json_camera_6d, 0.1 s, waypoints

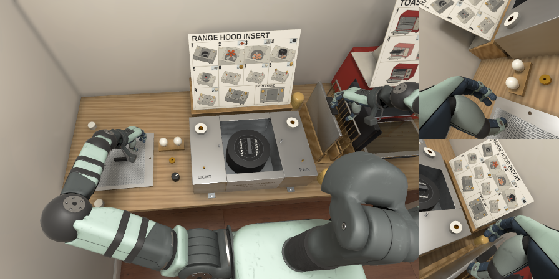R 427 -92 808, -2 48 88, -50 -77 41, 48, tips 12 9 105, 20 69 106, 5 70 105, -8 34 55. L -265 18 937, -1 49 87, -41 79 -45, 31, tips 13 -18 104, 20 -61 105, 5 -61 105, -8 -34 56. Base. Camera 975, 1 -49 -87
{"right": {"position": [0.427, -0.092, 0.808], "rotation": [-0.866, 0.432, -0.251, -0.499, -0.765, 0.407], "gripper": 0.048, "thumb": [0.012, 0.009, 0.105], "index": [0.020, 0.069, 0.106], "middle": [0.005, 0.070, 0.105], "ring": [-0.008, 0.034, 0.055]}, "left": {"position": [-0.265, 0.018, 0.937], "rotation": [0.912, 0.362, -0.192, -0.410, 0.794, -0.450], "gripper": 0.031, "thumb": [0.013, -0.018, 0.104], "index": [0.020, -0.061, 0.105], "middle": [0.005, -0.061, 0.105], "ring": [-0.008, -0.034, 0.056]}, "base": [0.000, 0.000, 0.000]}

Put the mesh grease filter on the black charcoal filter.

{"right": {"position": [0.428, -0.092, 0.809], "rotation": [-0.868, 0.429, -0.250, -0.496, -0.766, 0.408], "gripper": 0.048, "thumb": [0.013, 0.009, 0.105], "index": [0.019, 0.070, 0.106], "middle": [0.005, 0.069, 0.105], "ring": [-0.008, 0.034, 0.055]}, "left": {"position": [-0.365, 0.037, 0.971], "rotation": [1.000, 0.024, 0.008, -0.017, 0.871, -0.490], "gripper": 0.030, "thumb": [0.012, -0.018, 0.105], "index": [0.020, -0.060, 0.105], "middle": [0.005, -0.061, 0.105], "ring": [-0.008, -0.034, 0.055]}, "base": [0.000, 0.000, 0.000]}
